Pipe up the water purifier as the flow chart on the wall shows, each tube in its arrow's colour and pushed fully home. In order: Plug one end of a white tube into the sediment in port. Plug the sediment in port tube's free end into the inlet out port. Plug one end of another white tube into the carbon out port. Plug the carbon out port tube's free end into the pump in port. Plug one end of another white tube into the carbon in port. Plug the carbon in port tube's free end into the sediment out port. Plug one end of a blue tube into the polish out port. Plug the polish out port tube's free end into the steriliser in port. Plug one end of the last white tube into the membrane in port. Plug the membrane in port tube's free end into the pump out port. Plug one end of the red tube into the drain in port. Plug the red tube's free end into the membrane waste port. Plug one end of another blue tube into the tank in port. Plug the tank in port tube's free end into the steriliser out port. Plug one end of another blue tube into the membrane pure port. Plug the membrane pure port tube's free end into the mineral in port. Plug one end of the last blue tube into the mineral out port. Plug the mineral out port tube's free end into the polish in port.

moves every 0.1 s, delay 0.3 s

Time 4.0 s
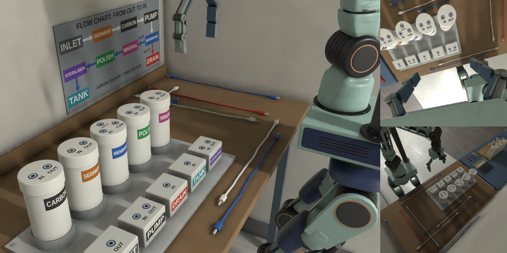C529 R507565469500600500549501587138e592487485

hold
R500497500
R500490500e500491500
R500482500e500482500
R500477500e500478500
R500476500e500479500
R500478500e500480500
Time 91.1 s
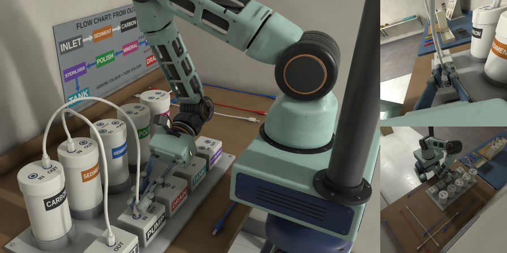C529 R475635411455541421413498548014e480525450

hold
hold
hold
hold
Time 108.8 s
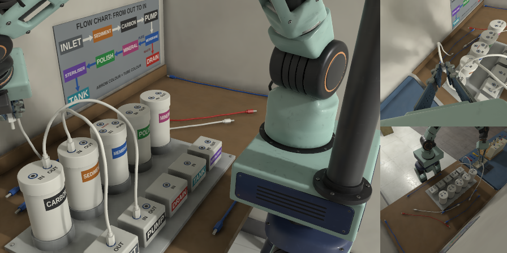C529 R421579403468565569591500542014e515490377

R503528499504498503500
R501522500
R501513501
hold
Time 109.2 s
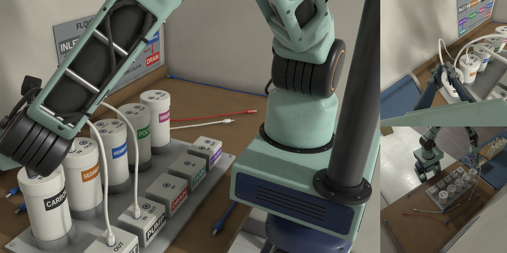C529 R427592400456547576586500550014e517499361

R500501500
hold
hold
hold
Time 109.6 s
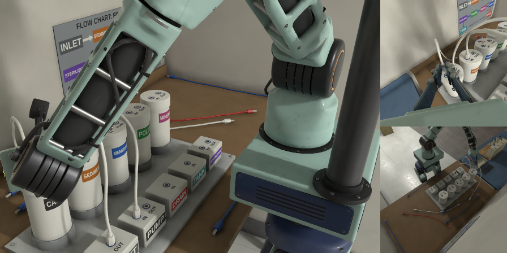C529 R427600400454545577586500551014e516503358

hold
hold
hold
hold
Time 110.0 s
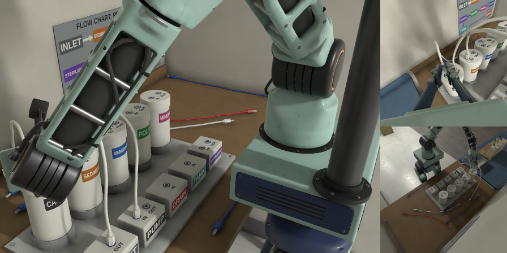C529 R427600399454545577586500551014e515503358

hold
hold
hold
hold
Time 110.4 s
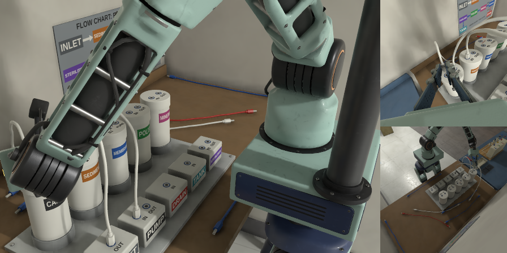C529 R427600399454545577586500551014e515503358

hold
hold
hold
R501502500
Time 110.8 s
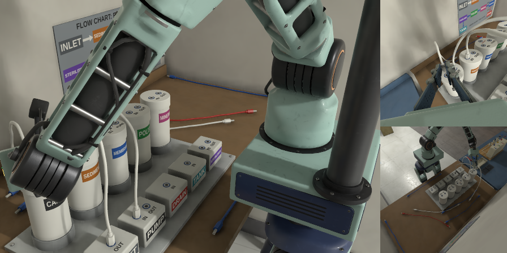C529 R427600399454545577586500551014e515503358

R501504500
R500504499499499501500
R500504499
R501504500500500501500
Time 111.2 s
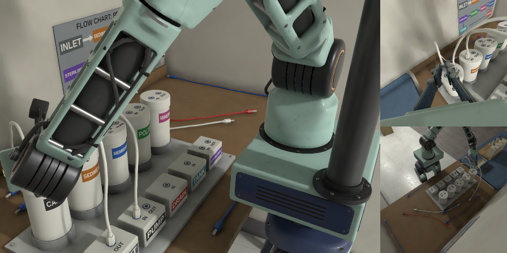C529 R427600399454545577586500551014e515504358

R500504500
R500505500
R500505500
R500505500
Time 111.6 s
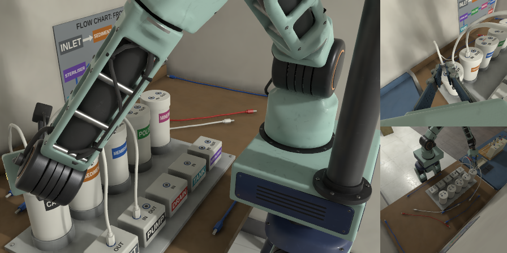C529 R427602399453545576586502552014e515505357

R500505500499500500500
R500506500
R500507500
R500509500
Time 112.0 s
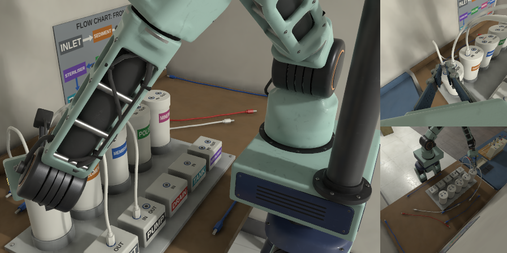C529 R427604399453544576586502552014e515506356

R500510500
R500510500499500498500
R500511500498500498500
R501513500
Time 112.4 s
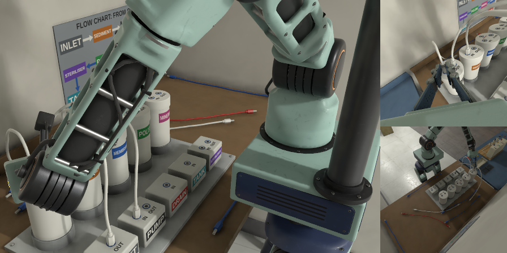C529 R427605399453544576586503551014e514507355

R501515500497500497500
R501517500
R501518500496500496500
R501520500
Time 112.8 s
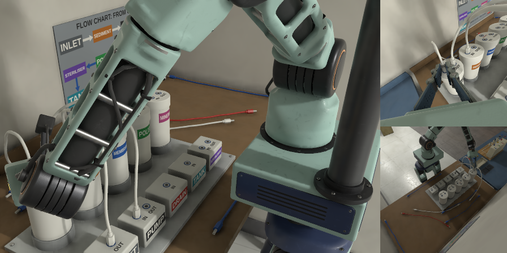C529 R427606399453544577586503551014e514508354

R501521500496500495500
R502521500
R502523500495500495500
R497502500500500499500
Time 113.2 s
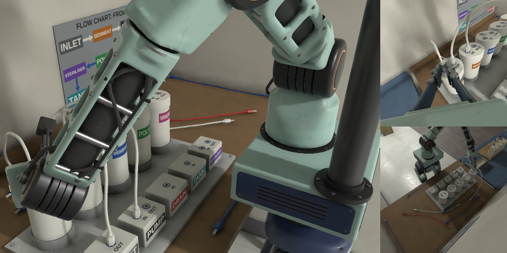C529 R427607399453544576586503551014e513509354

hold
hold
R498502501
hold
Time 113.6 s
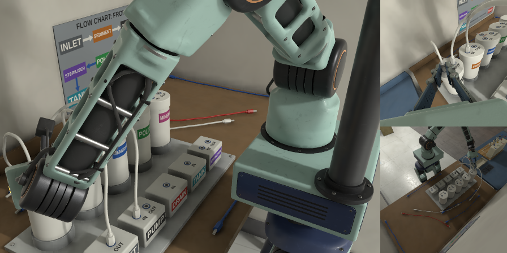C529 R427608399453543577586502551014e514510354

hold
R499500501
R501498501
hold
hold
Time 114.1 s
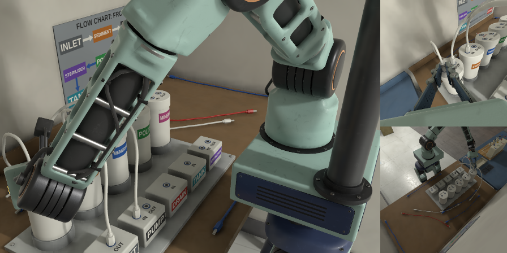C529 R427607399454544577586501551014e513509354

R500500500
hold
hold
hold
hold
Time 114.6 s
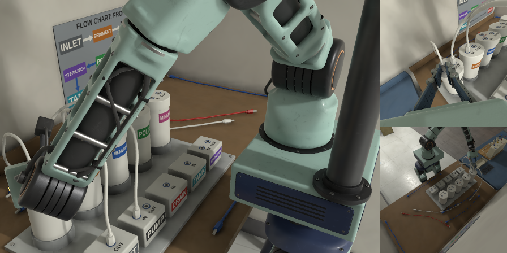C529 R427607399453544576586502551014e514509355

hold
hold
hold
R500500500500500500512
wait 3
R501499498
R505491492
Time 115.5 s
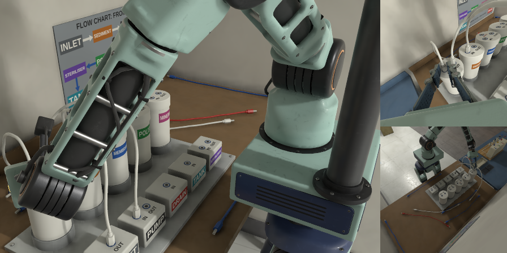C529 R427607399453544576586502551021e514509355

R508483487498500500500
R506475491493500496500
R501469499487500492500
R495462507483500489500
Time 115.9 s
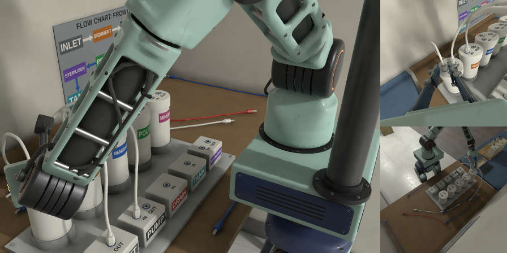C529 R428605397453545576586502551026e515507355

R492456512481500488500
R490459517480500487500
R488465523480500487500
R486475529481500488500
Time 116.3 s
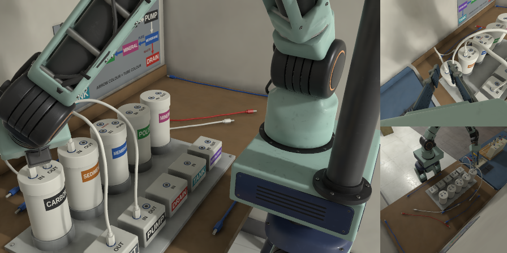C529 R428590397460564565586502552026e519491370

R485483532482498489500
R487492530485491490500
R490499528488485491500
R492505526491481492500
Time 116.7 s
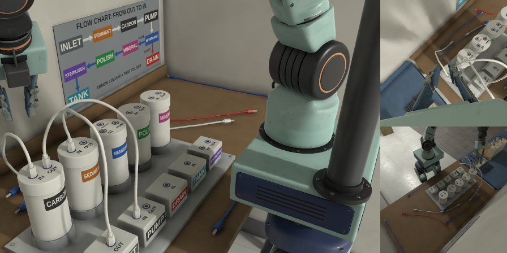C529 R424577406472585545586501551026e520480393

R492508525492480493500
R492511524493479493500
R492514525494478492500
R492517525495476492500
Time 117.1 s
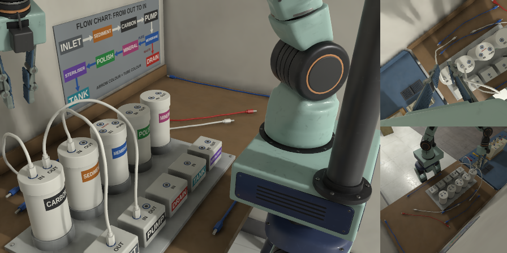C529 R419576419478595521572501569026e516479406

R492520525496475492500
R492523526497473491500
R492526526497472491500
R492529526498471491500
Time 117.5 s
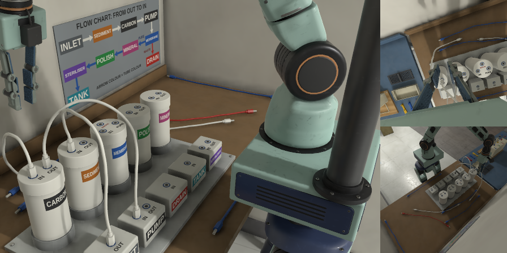C529 R415583430485599507545501589026e508483416

R493531526500470491500
R493534525501470492500
R493536524501469492500
R494537524502469492500
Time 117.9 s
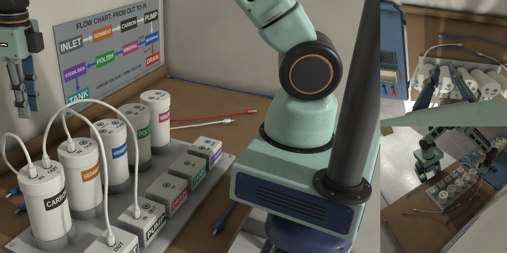C529 R412592440496600500510501599026e496493427

R494539523504469493500
R495541521505469494500
R496541520505469495500
R496542519505468495500
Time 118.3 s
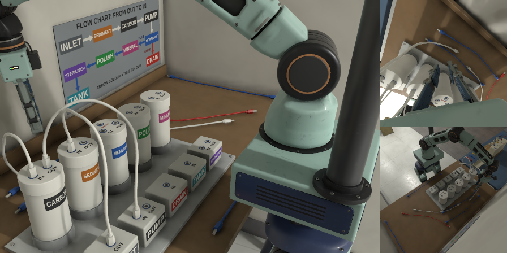C529 R409610452511599504459501591026e484509434

R497541518506469496500
R498537514506471496500
R499532511507473497500
R500524507506477498500
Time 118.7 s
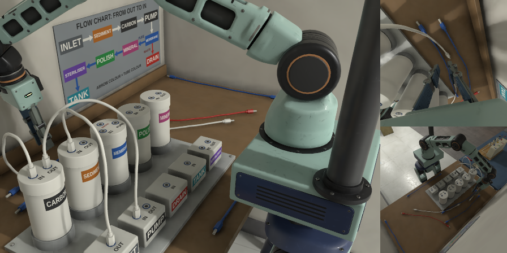C529 R407626460514598515426500567026e476523436

R500518504505482499500
R500515502503490500500
R500516500
R500511500
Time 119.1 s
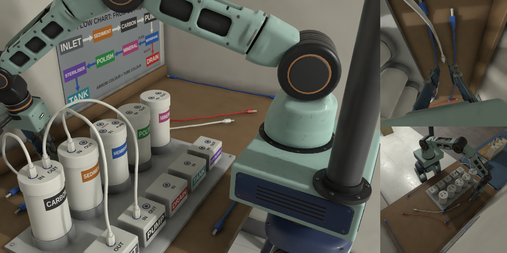C529 R407641466510595530405501530026e473529435

R500505500
R500501500
hold
hold
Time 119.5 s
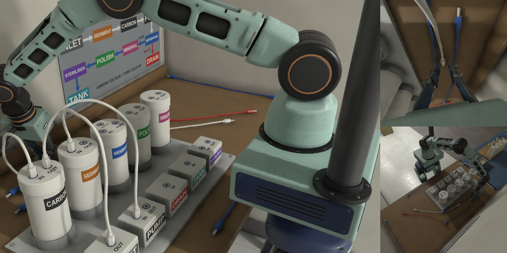C529 R407646466508594533403500524026e472531434

hold
R500500500504503499496
R499501499507505498500
R499502498509506497500
R500502500509506497500
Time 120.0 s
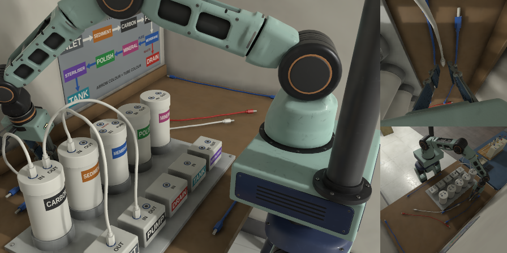C529 R407646466509594533403500525026e472531434

R499501499509506497500
R499501499509506497500
R499502499509506497500
R499504500508505497500
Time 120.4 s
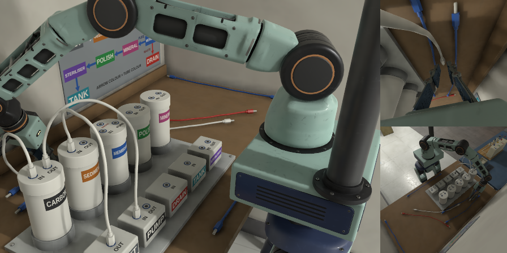C529 R406647466516589544406500534022e469538427

R500512500505503498500
R500521500
R500519500
R500512500
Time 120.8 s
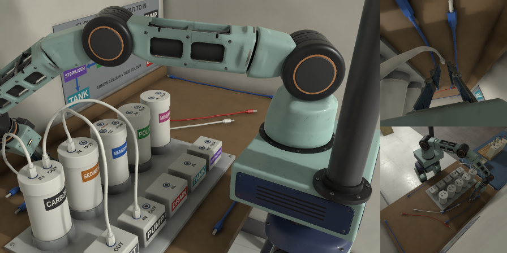C529 R406648465524582552409500541022e467549422

hold
hold
R500503500
R500503500500500500490
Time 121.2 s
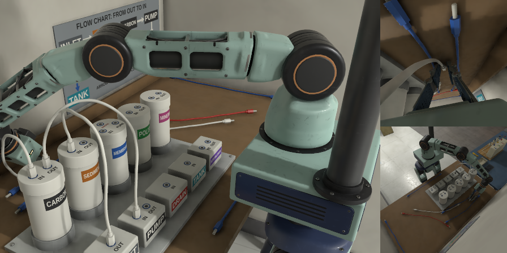C529 R406654465524582553409500542022e466557421

R500503500500500500490
R500503500499500500490
R500502500499500500484
hold
hold
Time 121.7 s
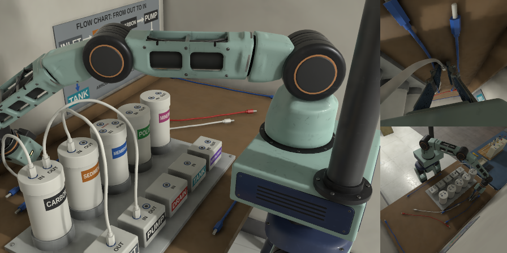C529 R406655465524581553409499542018e466557421

hold
hold
R500493500498500500500
R501482500497501501500
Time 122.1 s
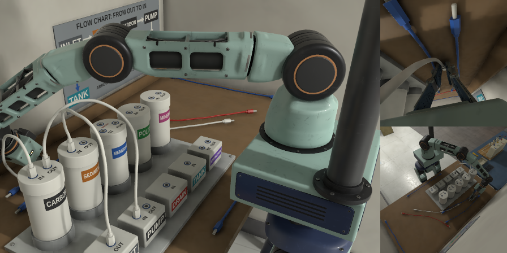C529 R406655465524581553409499542014e466557421

R503472499492503504500
R506467497487504506500
R509461495482506508500
R513457493479507510500
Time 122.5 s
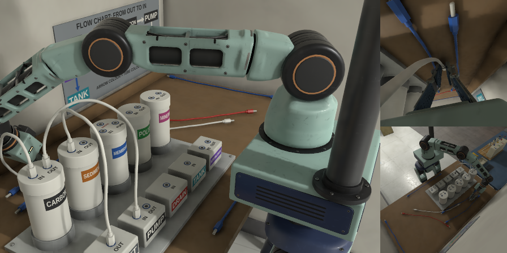C529 R406653465524582552409500542014e466552422

R518454491477507512500
R522454489476507513500
R525456486475507514500
R527458484475507515500
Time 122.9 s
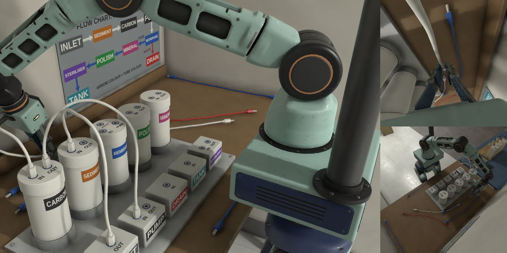C529 R410635463515595529413499549014e474526433

R529460481476507515500e558457528
R530463478477507515500
R529467475479506514500
R529470474480505514500
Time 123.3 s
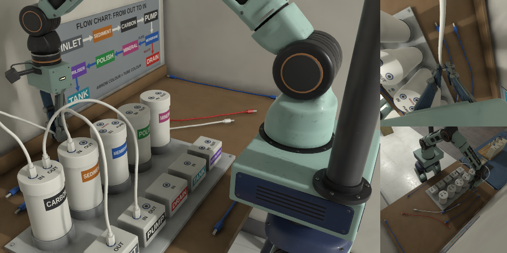C529 R419619458498600498417499556014e496500448

R527475475483504513500
R524479477485504512500
R519484480488504510500
R515489484490503508500
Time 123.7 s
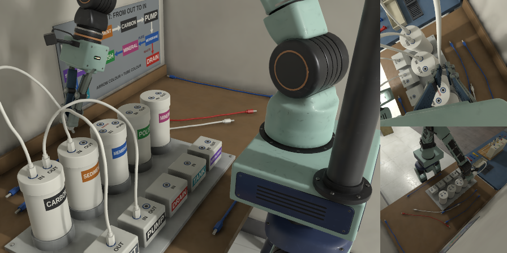C529 R433602447472590467424500565014e521487456

R509501490494502504500
R503511496497500501500
R499512499
R499506500
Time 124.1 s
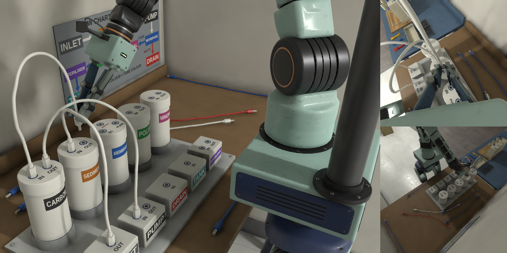C529 R442595439456578454428500569014e537483459

hold
hold
hold
hold
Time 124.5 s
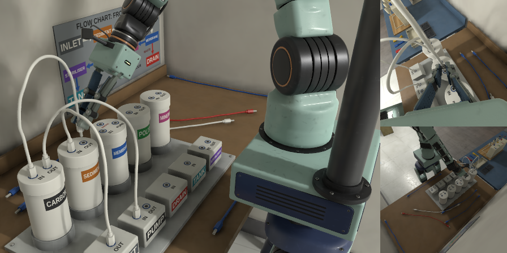C529 R443599438456576452428502569014e536485463

hold
R500501500
R501503500
R501504500501500501500
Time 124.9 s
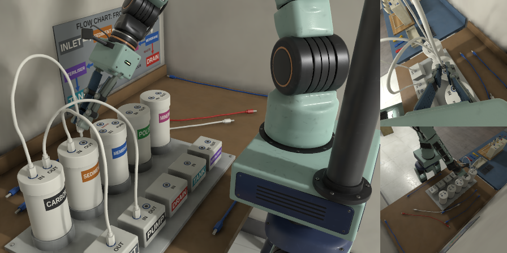C529 R443599438456576452428501569014e536485463

R501505500
R501505499
R501504499
R500504500
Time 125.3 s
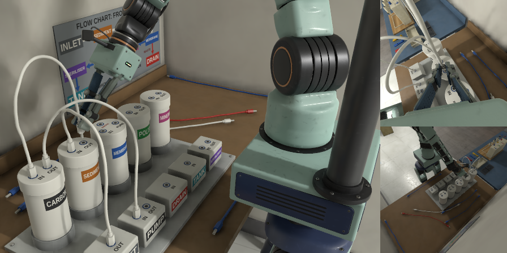C529 R443600438455576453428501569014e536486464

R500505500
R500506500
R500506500
R500505500
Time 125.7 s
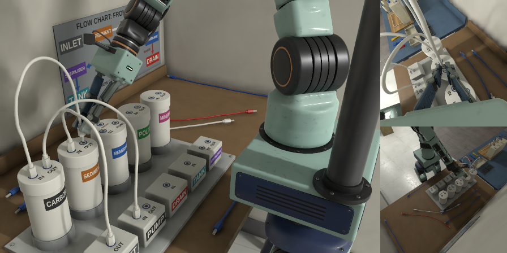C529 R443602437455576453428500569014e536487465

R500506500
R500507500
R500509500
R500509500501500499500
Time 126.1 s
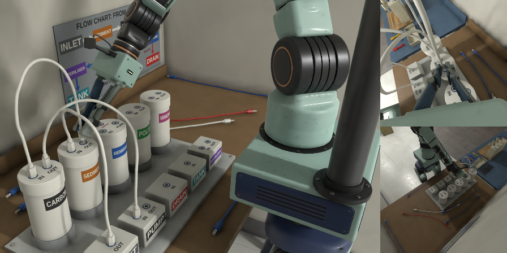C529 R443604437455576453428500569014e535488467

R500509500
R500511500502500498500
R501513500
R501515500
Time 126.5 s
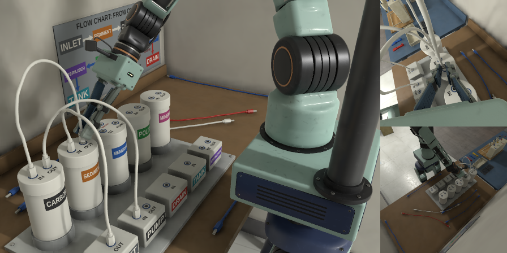C529 R443605437454576453428500569014e535489468

R501517501501501497500
R501515501502500496500
R501517500
R498501500500500500500
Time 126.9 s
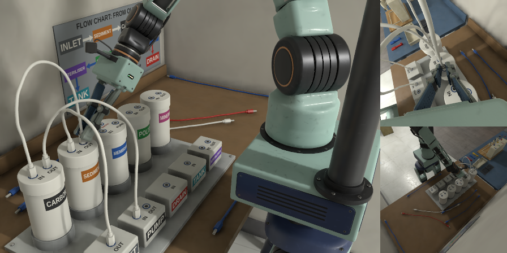C529 R443607437454576453428499569014e535490469

hold
hold
hold
hold
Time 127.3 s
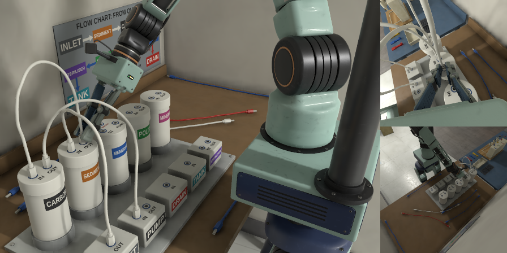C529 R443607437455576453428500569014e535490470

hold
R499500500
R500498500
R501498500
hold
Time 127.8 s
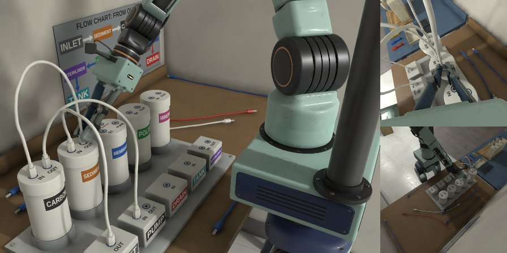C529 R443607437455576453428500569014e535490469

hold
R500500500
hold
hold
hold
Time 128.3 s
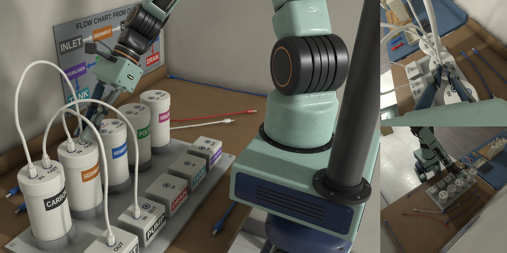C529 R443607437455576453428500569014e535490469

R501500500500500500512
hold
hold
hold
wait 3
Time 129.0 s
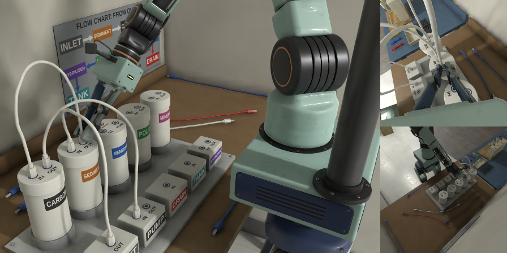C529 R443607437455576453428500569014e535490469

hold
R501496502
R505487505
R507482510501500498500
R505484516506500494500
